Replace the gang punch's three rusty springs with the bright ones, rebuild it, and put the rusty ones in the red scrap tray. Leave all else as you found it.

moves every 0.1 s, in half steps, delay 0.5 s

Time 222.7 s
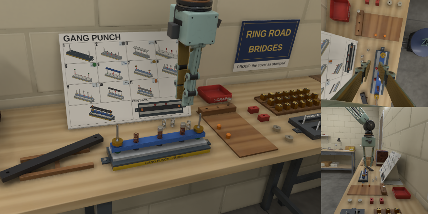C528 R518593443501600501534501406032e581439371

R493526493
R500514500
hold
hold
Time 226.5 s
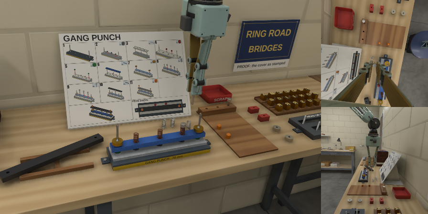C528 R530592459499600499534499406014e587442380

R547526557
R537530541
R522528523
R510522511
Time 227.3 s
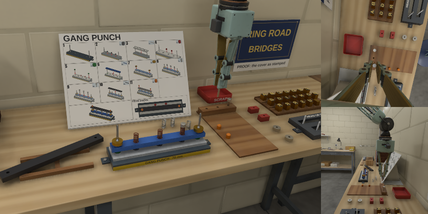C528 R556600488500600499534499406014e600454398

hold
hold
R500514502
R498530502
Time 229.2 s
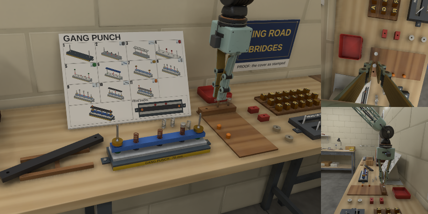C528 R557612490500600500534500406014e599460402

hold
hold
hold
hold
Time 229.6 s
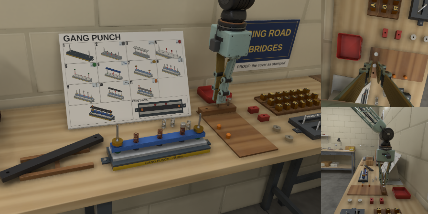C528 R557615490500600500534500406014e598461404

hold
hold
hold
hold
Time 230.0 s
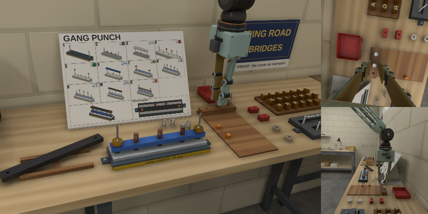C528 R557616490500600500534500406032e598462404

R500478500
R497454496
R484438476
R467442455
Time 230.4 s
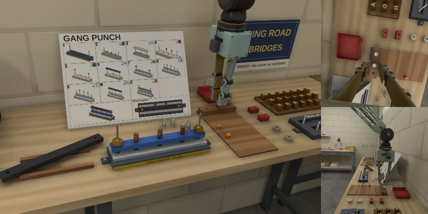C528 R557616490500600500534500406032e598462404

R453452430
R445458418
R440464412
R439466410
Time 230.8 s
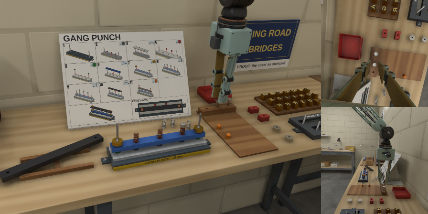C528 R557611489500600500534500406032e599459402

R439470410
R439472410
R438476411
R438484411
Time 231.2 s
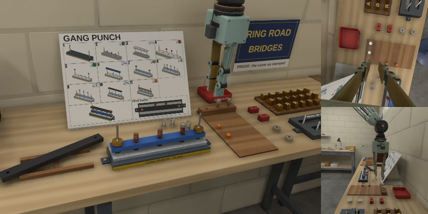C528 R548600476500600501534501406032e595448391

R440500414
R448518423
R461536441
R474546464
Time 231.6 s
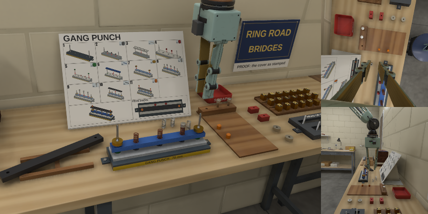C528 R535594457500600502534501406032e589439378

R489542483
R497528494
R500514500
hold
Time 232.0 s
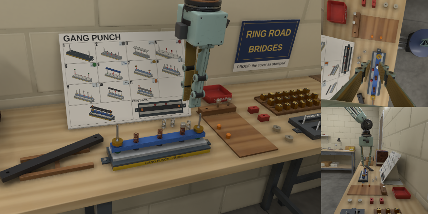C528 R523593439501600501534501406032e583435368

hold
hold
R500514500
R500528500
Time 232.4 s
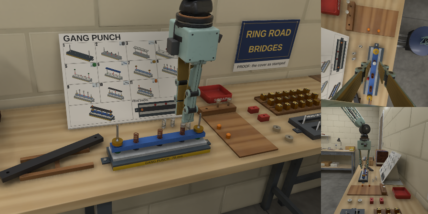C528 R520601434501600500534500406032e578438368

R500532500
R500522500
R500510500
hold
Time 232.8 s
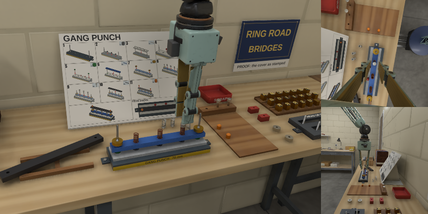C528 R520602434500600500534500406032e578438369

hold
R500500498500500500468
hold
hold
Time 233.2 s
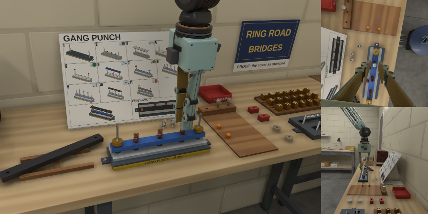C528 R520607434500600500534500406032e577441371

hold
hold
hold
hold
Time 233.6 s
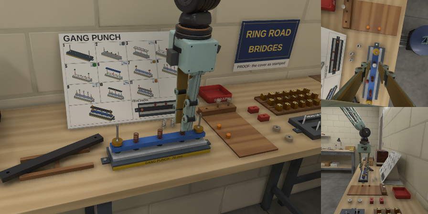C528 R520608434500600500534500406032e576441371

hold
R500480500
R500458500
R502436500
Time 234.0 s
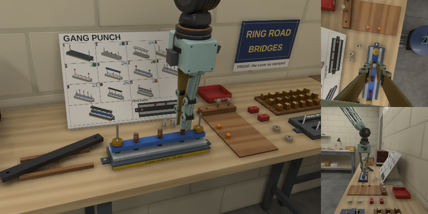C528 R520608434500600500534500406014e576441371

R503432506
R517444532
R532464564
R543490584
R549504592500500500500
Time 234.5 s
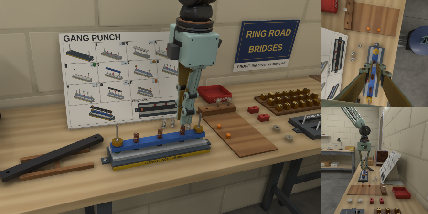C528 R520602434500600500534500406014e578439369

R549510596
R549512596
R549516594
R549520592
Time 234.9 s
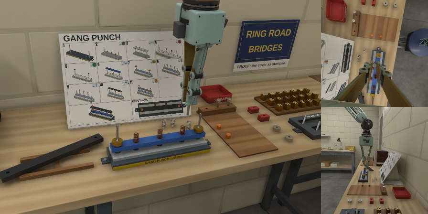C528 R524592442500600500535500406014e583435369

R546522588
R543524580
R534526565
R526528549
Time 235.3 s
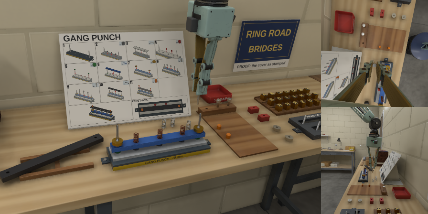C528 R534593462500600498535499406014e588442381

R515526530
R508522515
R503512504
hold
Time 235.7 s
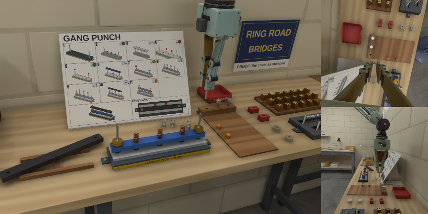C528 R543598480500600498535499406014e593451392

hold
R498514502
R498528502
R498538502
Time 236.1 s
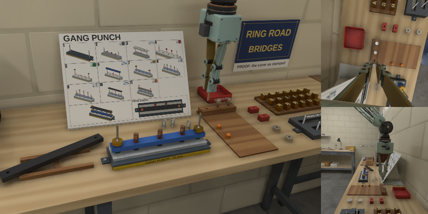C528 R546603485500600500535500406014e594456397

R500532500
R500524500
R500516500
hold
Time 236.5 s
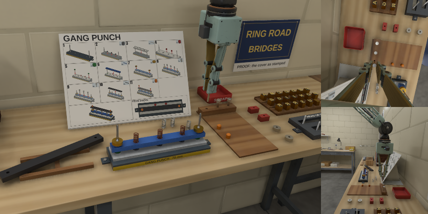C528 R546605486500600500535500406014e594456397

hold
hold
hold
R500510500
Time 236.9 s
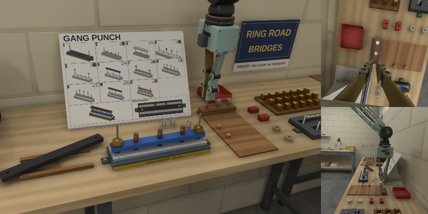C528 R546611486500600500535500406014e592460400

R500518500
R500522500
R500516500500500500518
R500508500
hold
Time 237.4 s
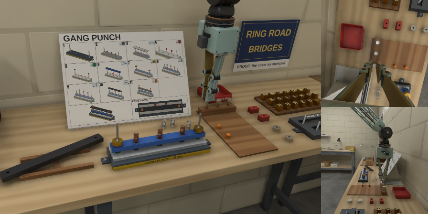C528 R546612486500600500535500406014e592460400

hold
R500500500
hold
hold
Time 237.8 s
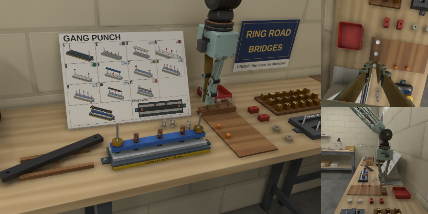C528 R546615486500600500535500406014e592462401

hold
hold
hold
hold
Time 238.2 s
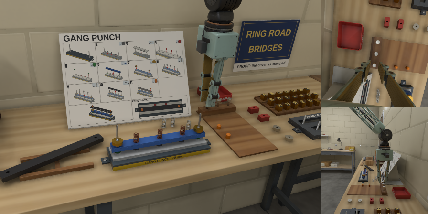C528 R546615486500600500535500406032e592462401

R500476500
R500452498
R494432487
R486432472
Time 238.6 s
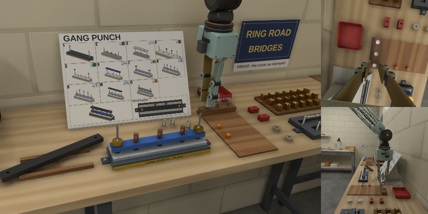C528 R546616486500600500535500406032e592462401

R472436448
R460446427
R454460414
R454470410
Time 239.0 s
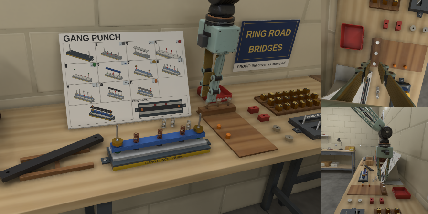C528 R546609485500600500535500406032e592460400

R453480408
R451486408
R451494408
R453502408
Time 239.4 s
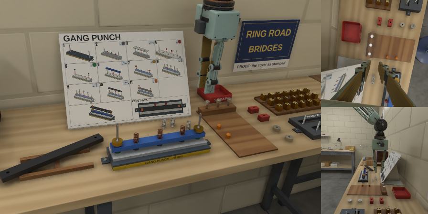C528 R540597473500600501534501406032e592449390

R457518416
R462532427
R472544450
R483546468
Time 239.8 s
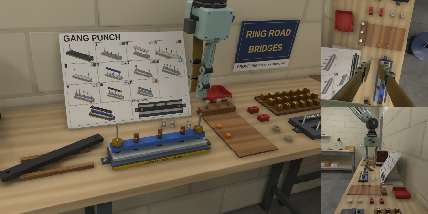C528 R530593454500600502534502406032e587439377

R492540487
R499528496
R500512500
hold
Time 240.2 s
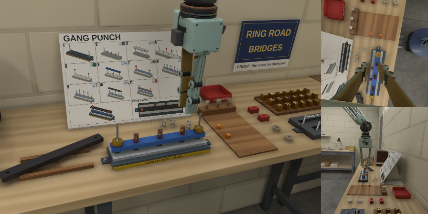C528 R522597437501600501535501406032e581436368

hold
hold
hold
R502522500
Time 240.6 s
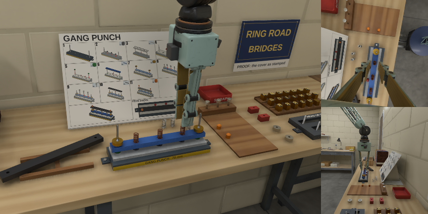C528 R520604434501600500535500406032e577439369

R502542502
R500548502
R500536500
R500518498
hold
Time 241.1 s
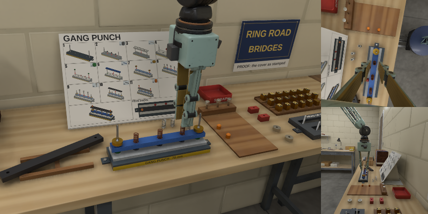C528 R520604434500600500535500406032e577439369

hold
R500500500500500500468
hold
hold
